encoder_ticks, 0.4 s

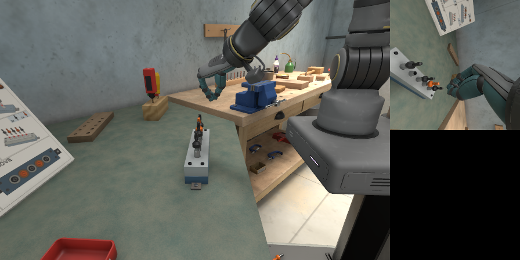R joints -75 1 -42 125 -62 60 75, 420 58 1052, -3 -51 -86, 96 -25 12, 0, tips 13 34 104, 20 42 105, 5 41 105. Torso joints 580. Base. Camera 415 539 1167, 10 -91 -39, -99 -9 -4
1193,2055,1565,3473,1345,2732,2901,0,13,34,104,20,42,105,5,41,105,580,0,0,2048

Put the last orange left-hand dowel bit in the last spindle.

1193,2056,1565,3471,1345,2732,2900,1,13,37,103,20,41,105,5,39,105,580,-83,-50,2049
